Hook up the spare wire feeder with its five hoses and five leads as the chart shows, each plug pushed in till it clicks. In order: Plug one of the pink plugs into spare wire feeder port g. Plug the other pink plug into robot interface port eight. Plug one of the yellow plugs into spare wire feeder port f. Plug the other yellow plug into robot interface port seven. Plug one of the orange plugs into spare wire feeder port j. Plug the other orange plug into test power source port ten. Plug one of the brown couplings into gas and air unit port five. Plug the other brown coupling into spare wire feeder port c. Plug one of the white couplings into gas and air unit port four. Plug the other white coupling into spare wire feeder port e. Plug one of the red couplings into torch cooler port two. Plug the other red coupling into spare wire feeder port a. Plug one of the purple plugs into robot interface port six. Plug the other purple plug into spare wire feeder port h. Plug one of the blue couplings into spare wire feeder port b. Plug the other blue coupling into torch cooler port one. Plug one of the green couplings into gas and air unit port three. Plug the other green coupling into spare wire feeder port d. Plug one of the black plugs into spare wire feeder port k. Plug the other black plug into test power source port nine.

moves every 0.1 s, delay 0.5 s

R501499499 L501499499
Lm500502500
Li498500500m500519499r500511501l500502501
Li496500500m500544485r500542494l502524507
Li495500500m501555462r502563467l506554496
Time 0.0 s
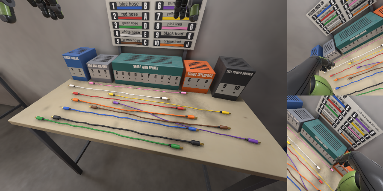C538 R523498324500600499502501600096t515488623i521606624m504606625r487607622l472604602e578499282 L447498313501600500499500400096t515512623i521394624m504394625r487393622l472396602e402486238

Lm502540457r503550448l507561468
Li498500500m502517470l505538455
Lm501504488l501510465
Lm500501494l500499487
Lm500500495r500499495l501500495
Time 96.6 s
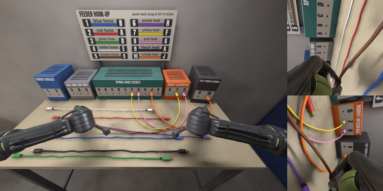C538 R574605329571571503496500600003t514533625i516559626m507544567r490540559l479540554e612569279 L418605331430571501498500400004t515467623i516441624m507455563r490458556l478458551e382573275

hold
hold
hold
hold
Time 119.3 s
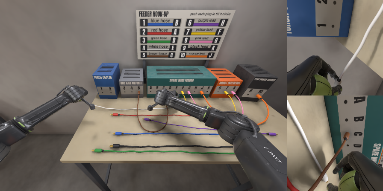C538 R553618374571571503496500600014t516526624i515567625m506543574r490541566l478539559e578576300 L394611378431571516478500403004t515466624i516440625m507455563r490458556l478458551e386574279

hold
hold
hold
Rt500504500i500496500
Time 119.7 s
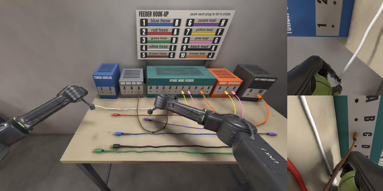C538 R553624374571570503496500600013t515526624i515567625m506543574r490541566l478539559e577578300 L394610377431571516478500403004t515466624i516440625m507455563r490458556l478458551e386574279

hold
R501499499i500495500
Rt501503500i501495500
Rt501503500i501495500
Ri501494500
Rt500503501i500494500
Rt500504499i501493498
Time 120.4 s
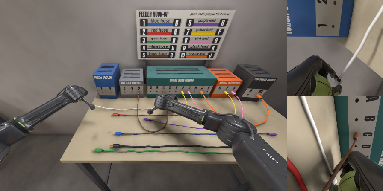C538 R553624374571571503496500600010t514529624i515565625m506543574r490541566l478539559e577578300 L394610378431571516478500403004t515466624i516440625m507455563r490458556l478458551e386574279

Rt501517495i503482493m500500498r500500498l501501498
Rt503528489i505472487m500500497r500500497
Rt502524492i504477491m500500497l501500497
Rt502519494i503481493m500500497r500500497l501500498
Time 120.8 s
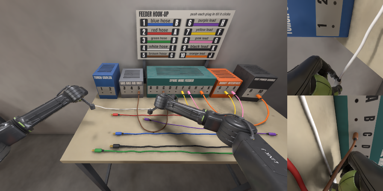C538 R553624374571571503496500600005t515532624i516561626m506543574r490541566l478539559e577578300 L394610378431571516478500403004t515466624i516440625m507455563r490458556l478458551e386574279

Rt503522492i503478491m500500497r500500497l500500498
Rt504525491i504475489m500500497l500500498
R501498499t503522492i504477491m500500497r500500497l500500498 L501497498
R501492498t504525491i505475489m500500497l500501498 L504491493e497494499
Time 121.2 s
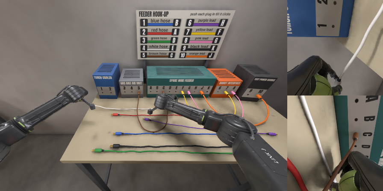C538 R553624374571571503496500600003t515533624i516558626m507543573r490541564l479540558e577578300 L394610378431571516478500403004t515466624i516440625m507455563r490458556l478458551e386574279

R500484495t503517494i503482493m500500497r500501497l500501498 L506483487t502487496i501511496r500499500
R497473486t502515495i502484494m500500497r500501497l500501498 L506480477
R495466476m500500497l500501498 L505482467
R495468466t503517495i503483494m500501498r500501498 L503485461t502486495i502513496
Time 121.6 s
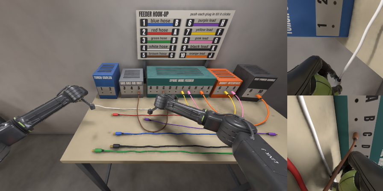C538 R553624375571570503496500600002t514533624i516558626m507543569r490541561l479540555e577578300 L394610378431571516478500403004t515466624i516440625m507455563r490458556l478458551e386574279

R498475459t503520493i504480492l500501499e516493496 L502489459t503483494i503516494
R500480455t503523492i504477490m500501499r499502499e516494495 L501490459t502481493i503519493
R501481455t503525490i503474488e514495495 L502491459t503479492i504522491
R500482456500501501500t504527489i502471486e513477499 L501491460t503476490i505524489
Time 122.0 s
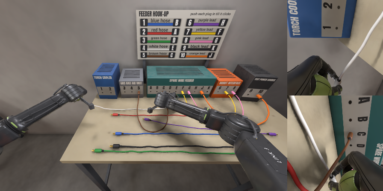C538 R552618372571571503496500600003t514533625i516558626m507544565r490541558l478541552e579576299 L395605372431571516478500403004t515466624i516440625m507455563r490457556l478458551e383572276

R500483457500500500500t506530487i505469484e511449504 L501492461t503473488i505526488
R500482457i506469485e507433505 L501491461
R501482455i506470485e502433501 L501492460
R502485461e496450499 L501492466
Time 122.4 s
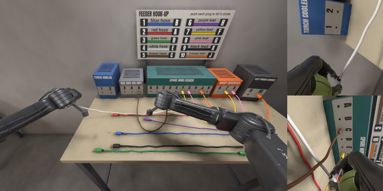C538 R551606356571570504495500600003t514533624i519558626m507545563r490542556l478542551e586573298 L396600356431571517477501403003t516465624i515440625m507455563r490457556l478458551e375568266

R502489469e496465498 L501494474
R501493483e496479499 L501495486
R501498494 L501499495t502480492i504521491r500500499
Rt505528489i506471486 Lt501488496i502513496m500500499
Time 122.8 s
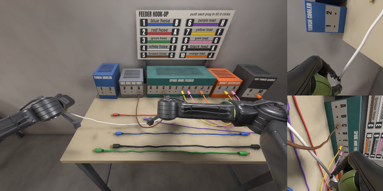C538 R550600338571570505494499600002t514534624i516558626m507545563r489543556l478542551e591556298 L396597339431571516477500403002t516465624i516440625m507455563r490457556l478458551e369563254

Rt504520493i504478491 Lt501489496i501512496
Rt503514496i503484494
hold
hold
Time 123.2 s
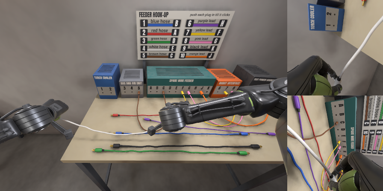C538 R550595326571571504495499600002t514534624i516558626m507545563r489543556l478542551e590540298 L396595329431571516478500403002t516465624i516440625m507455563r490457556l478458551e367559247

Rt503516495
hold
hold
hold
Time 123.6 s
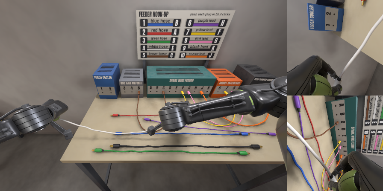C538 R550595325571571503496500600003t514533625i516558626m507545563r489543556l478542551e590539298 L396595328431571516478500402003t515465624i516440625m507455562r490457556l478459551e367559247

hold
hold
hold
hold
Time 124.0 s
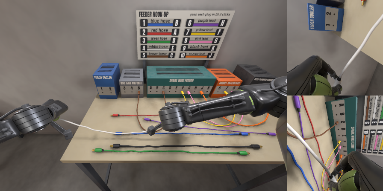C538 R550595325571571503496500600004t515532625i516558626m507545563r489543556l478542551e590539298 L396595328431571516478500402003t515465624i516440625m507455562r490457556l478459551e367559247

hold
R502486498500496500500e502482494 L508485498503504501500
R502471498500491500500e508464486 L516471497506508501500
R504458499500486500500t502517495i502483494e518461477 L523459496508512501500
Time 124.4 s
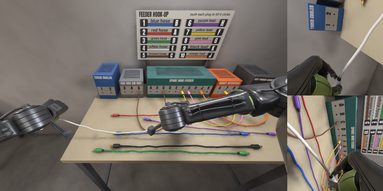C538 R550595325571571503496500600004t515532625i516558626m507545563r489543556l478542551e590539298 L396595328431571516478500402003t515465624i516440625m507455562r490457556l478459551e367559247

R505453501499482500500t502516495i502484494e527471471 L529453498509515502500
R506457508499479500500t503517495i503483494e533485469 L538456505509517502500
R506466516499477501500t503520493i504480492e534495469 L545465512508519503500
R506473522500476501500t503523492i504477490e533501469 L550475518506520504500t500489497m500500501
R507478525500476500500t503526490i503474488e529507472 L552481521505520504500
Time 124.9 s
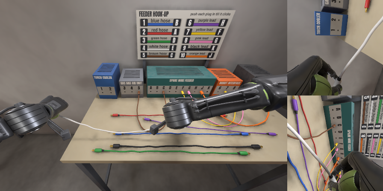C538 R551587325570571509487500599004t515532625i516558626m507545563r489543556l478542551e592532295 L401587328432569525470505405003t515465624i516440625m507455562r490457556l478459551e367558246

R507482526500476500500t504528489i502472486 L553485523504520505500
R507484527500476500500t506531487i504470485 L553487524504519505500t501487496i502514495e520505541
R508486528499476500500 L553488524504519505500t502484495i503516494
R508488528499476501500 L552487523504520505500t502481493i503519492
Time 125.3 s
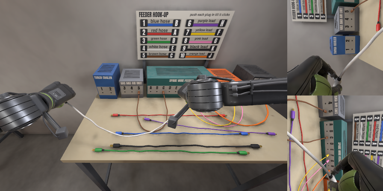C538 R552571331563572530456501590003t514533625i519558626m507545563r489543556l478542551e604524283 L417570333440562550446515417003t515465624i516440625m507455562r490457556l478459551e368558251

R507493530499476501500t507530487i505470485 L552488523503520505500t503478492i504521491
R507498532500477501500 L551491525503520504500t503476490i504524489
R506508535500477501500 L547500529501520504500t504473489i505526488
R505518537500478500500 L540512532497519503500
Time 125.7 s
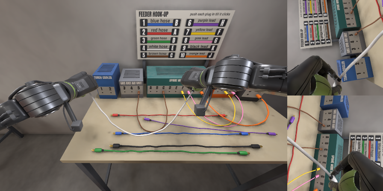C538 R554563343549572550428501569003t513533624i517557626m507545563r489543556l478542551e615527272 L440564344453555569424514437003t514466624i516440625m507455563r490457556l478459551e375561269

R503530535500482500500 L528526534494516502500t507474489
R501537531500487500500 L516537533491513502500i505525488
R501541527501489500500e490520519 L508543532489511501500
R500541526501490500500t507527489i505473487 L506545531488509501500
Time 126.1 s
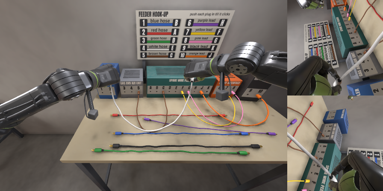C538 R556561357528573562409500541003t513533624i516558626m507545563r489543556l478542551e619532269 L463560355472549582408510462002t513465624i520441625m507455563r490457556l478459551e386562283

R501542526500491500500t507529488i505471486 L505546531488509501500
R501541525500491500500t506522492i504478491 L504545530488509501500
R501533521500492500500t503515495i502485494 L503536524491507500500
R500523514501494500500 L503526516493505500500
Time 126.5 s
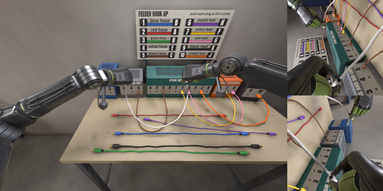C538 R557575372512573567402500518003t513533624i516558626m507545563r489543556l478542551e616540275 L475572370488557581402504483003t514465624i516441625m507455563r490457556l478459551e394564290

R499510506 L501512507
R499502500t501515495 Lt503480492i503518493
Lt502488496i501510497m500500499
L499499499i502511497
